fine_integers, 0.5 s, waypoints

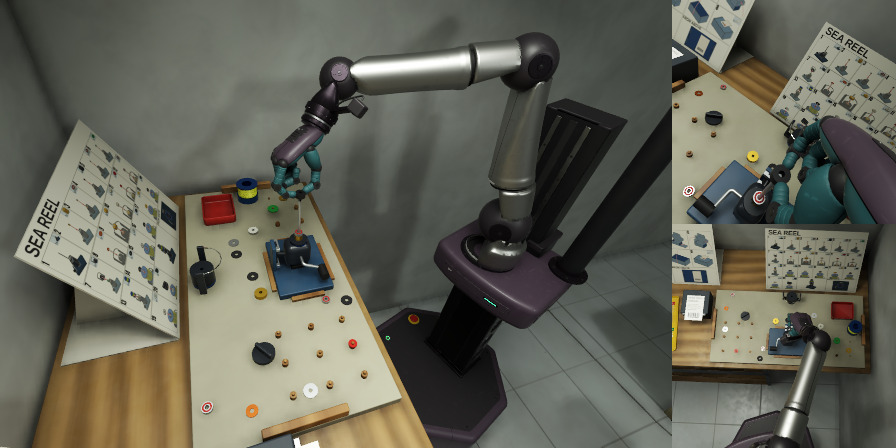R 493 -234 1076, 3 26 -97, 99 -12 0, 6, tips 18 31 107, 18 60 108, 7 44 68, -10 41 60, -21 40 55. Base. Camera 809 232 1484, -52 -57 -64, -79 61 9
49309,-23395,107576,-22100,-19629,-2917,604,1769,3094,10662,1840,6044,10795,663,4352,6817,-1024,4078,6030,-2146,4022,5480,0,0,0

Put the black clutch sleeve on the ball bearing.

49280,-23483,101609,-22102,-19630,-2915,366,1753,3174,10513,1893,5754,10635,661,4355,6871,-1046,4103,6016,-2100,4016,5463,1,-3,0
